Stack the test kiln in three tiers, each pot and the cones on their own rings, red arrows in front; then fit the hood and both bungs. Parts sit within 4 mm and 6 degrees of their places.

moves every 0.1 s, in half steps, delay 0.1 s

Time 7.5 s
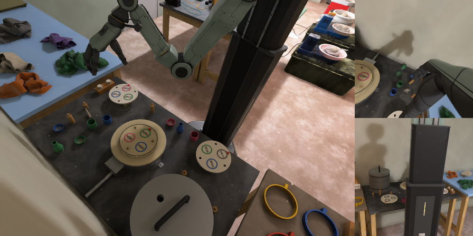C551 R442618413500600500418500442115t519487648i527625649m505626650r484626645e520625433

hold
E504490
E514465
E525435
E533414
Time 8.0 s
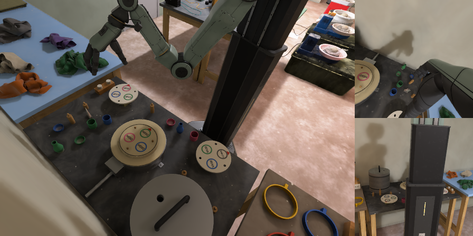C551 R442618413500600500418500442115t519487648i527625649m505626650r484626645e520625433

E533414
E525436
hold
hold
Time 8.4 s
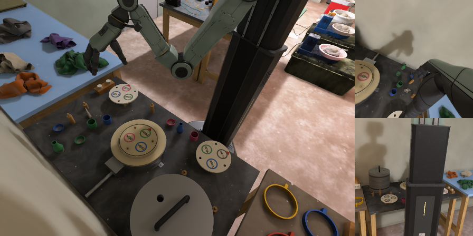C551 R442618413500600500418500442115t519487648i527625649m505626650r484626645e520625433

hold
hold
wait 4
Ri501500500m501500500r500488501
Ri502500500m502500500r500451492
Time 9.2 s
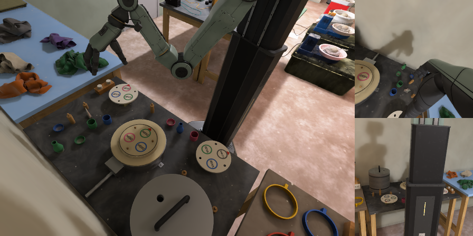C551 R442618413500600500418500442115t519487648i527625649m505626650r484626646e520625433

Ri503500500m502500500r502431465
Rm502500500r503443438
Rr504475447
hold
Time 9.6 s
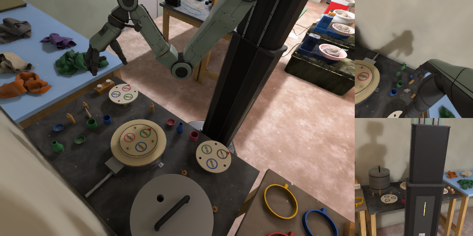C551 R442618413500600500418500442115t519487647i530625649m508626650r487549595e520625433

Rr500500492
Ri500499500
R493508501t500504501i500494501m500496500
R482518504500502500500t500507501i500491501m500493500
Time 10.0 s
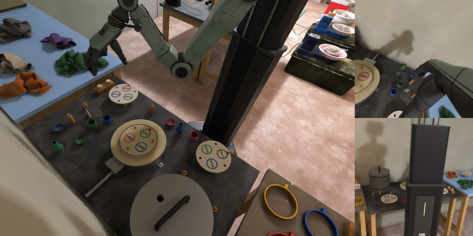C551 R442618413500600500418500442115t519487648i530624649m508626650r487548580e520625433

R463534508500506500500t500509501i500489500m500490500
R446552511500508500500t500510500i500490500m500490500
R435564514500508500500t500510500i500490500m500490500
R428568515500508503500t500510500i500490500m500490500
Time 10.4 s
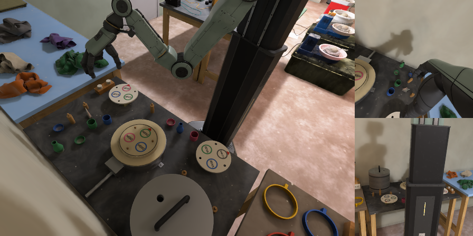C551 R433627415501600500416501446093t520499649i530610650m508613650r487548580e520625433

R425570515500510503500t500510500i500490500m500489500
R425572515501510501500t500511500i500490500m500489500
R426572516500510503500t500511500i500490500m500489500
R425570515500510503500t500510500i500489500m500489500
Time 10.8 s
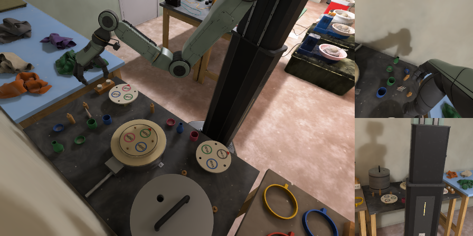C551 R416643418501600500412501452066t520512649i530596650m508599650r487548580e516623434

R426572513500510503500t500510500i500495500m500489500
R426572513500510503500t500508500i500496500m500495500
R432572514500510503500t500502500m500497500
R439574512501508504500t500498500i500499500
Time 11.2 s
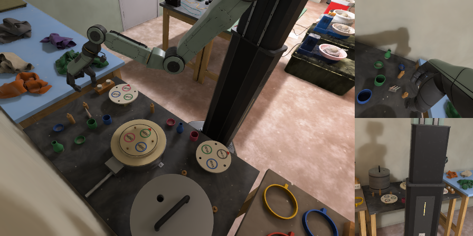C551 R400659421502600499409501458045t520524649i530588650m508588650r487548580e507617435

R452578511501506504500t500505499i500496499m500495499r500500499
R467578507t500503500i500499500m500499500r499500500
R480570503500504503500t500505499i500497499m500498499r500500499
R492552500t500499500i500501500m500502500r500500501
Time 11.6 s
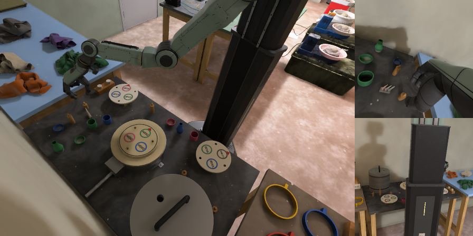C551 R390677424501600500408501462040t520526648i530586650m508585650r486548580e501612435

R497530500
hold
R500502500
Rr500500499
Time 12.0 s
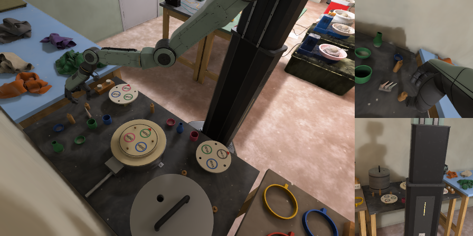C551 R389682424500600500407500463042t520526648i530586650m508587649r487548580e500612435

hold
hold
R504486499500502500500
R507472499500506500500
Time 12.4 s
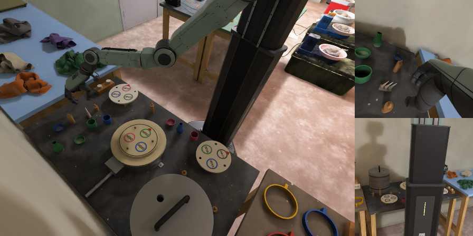C551 R390682424500600500407500463042t520525648i530586650m508587649r487548579e501612435

R514472497501516501500
R523476495500526500500
R530486493501532499500
R531494495501534499500
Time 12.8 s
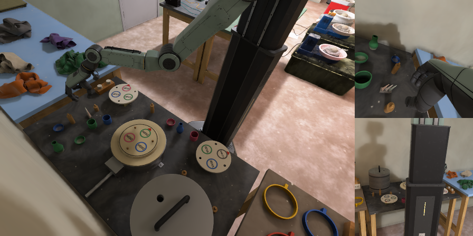C551 R394676423500600500403500477042t520525648i530586650m508587649r487548579e509619432

R533502493500534500500
R530506493500532500500
R527514493501530499500
R524522496501526499500
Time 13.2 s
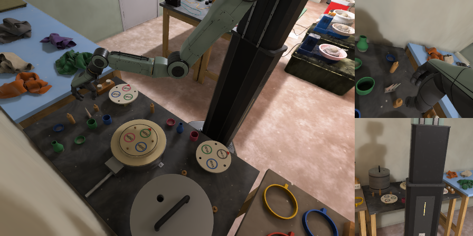C551 R400677421500600500400500503042t520525648i530586650m508587649r487548579e517624429

R516528496500516500500
R507526499500508500500
R503516500
hold
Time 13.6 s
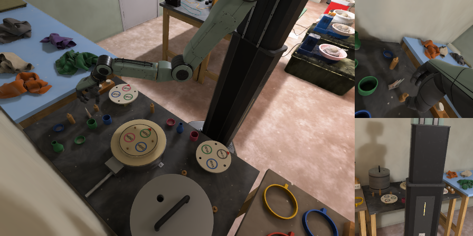C551 R404682421500600500401500514042t520525648i530586650m508587649r487548579e520625428

R500500500
hold
hold
R501514493t500503500i500498500m500497500
R504528487t500501500i501500500m500500501
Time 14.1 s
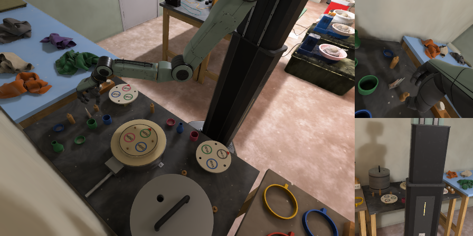C551 R404683420500600500401500514041t520526648i530586650m508586649r487548579e520625428

R506542489t500505500i500498500m500498500r500500499
R503546492501500501500t500501500m500498500r500500501
R501540496t500501500i500499500m500499500r500500501
R500526500t500504499i500498500m500497499r500500498
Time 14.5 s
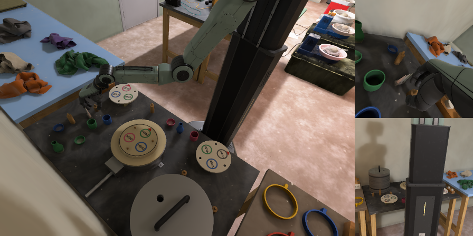C551 R404693418500600501401500514036t520529648i530584650m508584650r487548580e520625427

R499514501t500502500m500497500r500501500
Rt500503500i500496500m500496500r500500501
Ri500496501m500496501r500500501
Rt500503500i500496500m500496500
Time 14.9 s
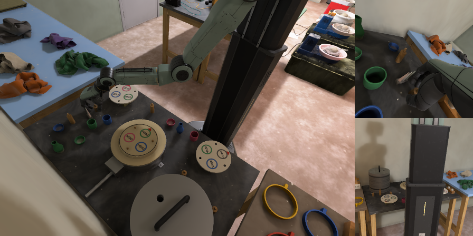C551 R404695419500600501401500514029t520532648i531580650m508580650r487548580e519625427

Ri500495500m500495500
Rt499503501i500494500m500495500
Rt499503500i500495500m500495500
Rt500504500i500494500m500495500
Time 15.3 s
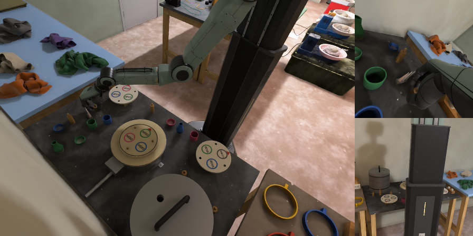C551 R404695419500600500401500514020t519535649i531574650m508574650r487548580e520625427

Rt500505500i500494500m500495500
Rt500499500i500494500m500500499
Rt500499500i500494500
Ri500494499m500501499
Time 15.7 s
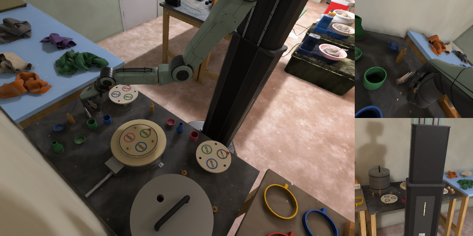C551 R404695419500600500401500514016t519535649i531566650m508573650r487548580e520625427

Rt500505499i500499499m500498500
Rt500508498i499500499m500496499r500500497
Ri500501500r500500496
Rt500505499
